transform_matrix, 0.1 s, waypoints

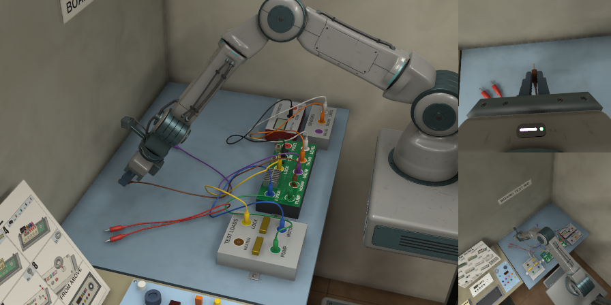R 765 97 70, 59 0 -81, 0 -100 0, 11. Base. Camera 215 1172 1008, 21 -78 -58, -96 -26 1
matrix: 0.807 -0.004 0.590 0.765 -0.006 -1.000 0.001 0.097 0.590 -0.004 -0.807 0.070; gripper: 0.011
base: 0.000 0.000 0.000

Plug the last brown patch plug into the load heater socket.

matrix: 0.889 0.004 0.457 0.727 0.003 -1.000 0.003 0.104 0.457 -0.001 -0.889 0.088; gripper: 0.000
